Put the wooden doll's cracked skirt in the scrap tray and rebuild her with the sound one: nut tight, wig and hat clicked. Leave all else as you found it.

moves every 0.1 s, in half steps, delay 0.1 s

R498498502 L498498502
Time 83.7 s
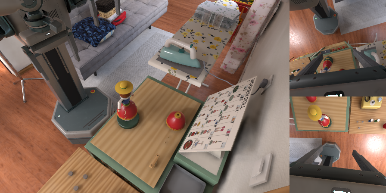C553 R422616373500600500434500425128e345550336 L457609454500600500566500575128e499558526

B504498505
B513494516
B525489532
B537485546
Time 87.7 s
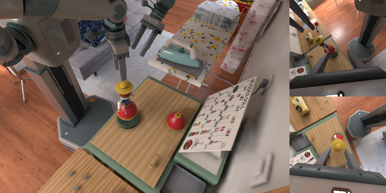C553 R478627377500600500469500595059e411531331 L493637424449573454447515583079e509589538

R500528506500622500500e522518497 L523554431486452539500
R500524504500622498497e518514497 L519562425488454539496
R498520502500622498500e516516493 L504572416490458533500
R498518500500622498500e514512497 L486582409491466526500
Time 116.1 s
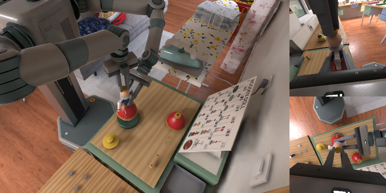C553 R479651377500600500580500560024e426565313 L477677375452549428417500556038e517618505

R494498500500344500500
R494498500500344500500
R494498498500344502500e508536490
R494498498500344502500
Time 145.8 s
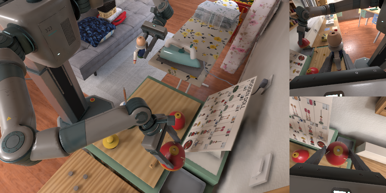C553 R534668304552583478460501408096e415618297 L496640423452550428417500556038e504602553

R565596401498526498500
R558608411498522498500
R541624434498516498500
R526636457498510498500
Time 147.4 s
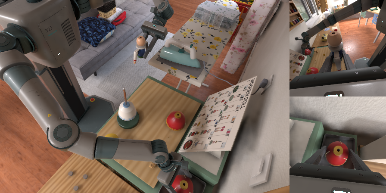C553 R547713285548582469445500416096e432639314 L496640423452550428417500556038e504602553

hold
hold
R496496502
R490486504
R482472511
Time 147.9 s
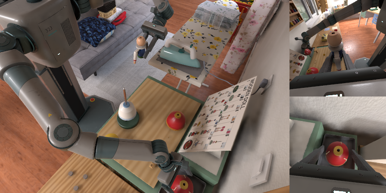C553 R547713285547582469445500416114e432639315 L496640423452550428417500556038e504602553

R467446520
R451420530
R438398543
R433386557500496500500
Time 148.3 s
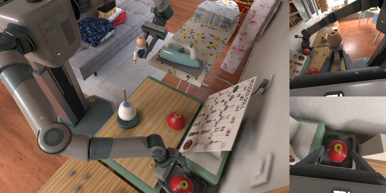C553 R544707287548582468445500416114e427636309 L497640423452550428417500556038e504602553

R438394583500486500500
R449410609500474500503
R468438632502462502500
R483462645502454502500
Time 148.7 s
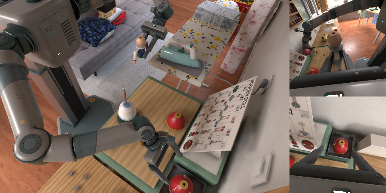C553 R534689301551582472452500412117e417629300 L496640423452550428417500556038e504602553

R495480652502450502500
R499490656500446500500
R501492658500446500500
R501492656502446500503
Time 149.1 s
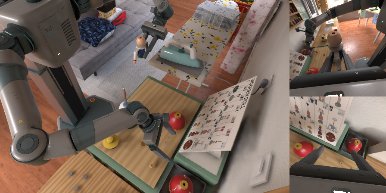C553 R533686324556582486477500403117e416627299 L496640423452550428417500556038e504602553

R501492654502446500500
R501494654502446500500
R503500654500448500500
R507508648500450500500
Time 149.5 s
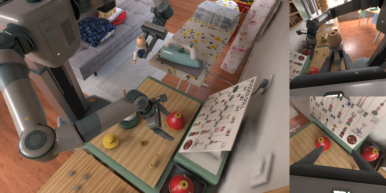C553 R533685346557582501503500400120e421627302 L496640423452550428417500556038e504602553

R520528631500458500500
R531546605502468500500
R533552569
R528544539502490500500
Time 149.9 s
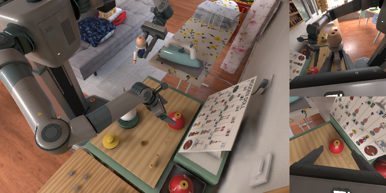C553 R536688367555582515527500404120e429629309 L496640423452550428417500556038e504602553

R517526517
hold
hold
R498500498
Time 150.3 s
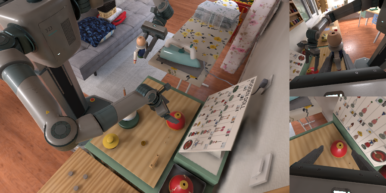C553 R540694372554582518531500405120e433633313 L496640423452550428417500556038e504602553

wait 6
R496498498
hold
hold
hold
R504508494
R512520489
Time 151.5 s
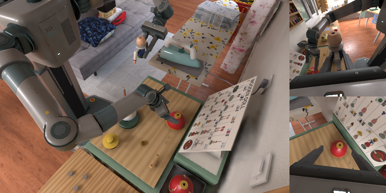C553 R540694372554582518531500405120e432633313 L496640423452550428417500556038e504602553

R524538493
R534552498500500500496
R540562506
R543564510498500498495
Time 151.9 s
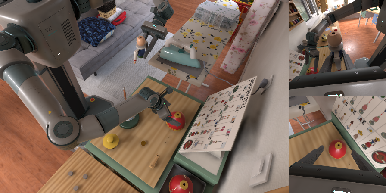C553 R542698371554582518531501405120e434635315 L496640423452550428417500556038e504602553

R537558510
R528546509
R518526505
hold
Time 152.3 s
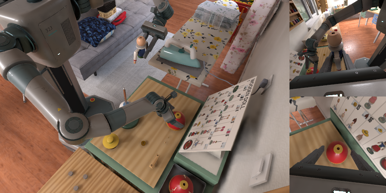C553 R550709372554582518531500405113e438640322 L497640423452550428417500556038e504602553

hold
hold
hold
R496498500500500500496
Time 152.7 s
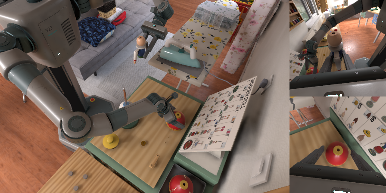C553 R551711373555582517531500405113e439641323 L496640423452550428417500556038e504602553

hold
R496498500500500500496
hold
R498498498502500500496
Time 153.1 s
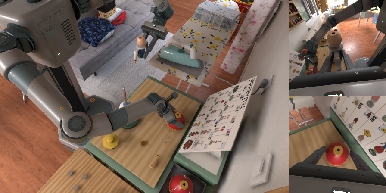C553 R551711373554582517531500405105e439641323 L497640423452550428417500556038e504602553

hold
R498498498500500500496
hold
R496498500500500500496
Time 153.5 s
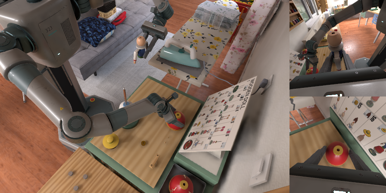C553 R551711373554582518531500405098e439641323 L496640423452550428417500556038e504602553

hold
R498498500500500500496
R498498500500500500505
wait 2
R498486498
R496470498
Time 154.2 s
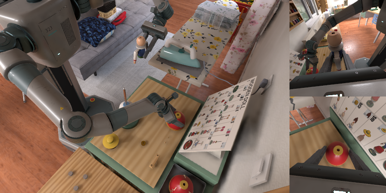C553 R551711373554582518531500405096e439641323 L496640423452550428417500556038e504602553

R496440498
R496412500e504462490
R498382500
R498366500
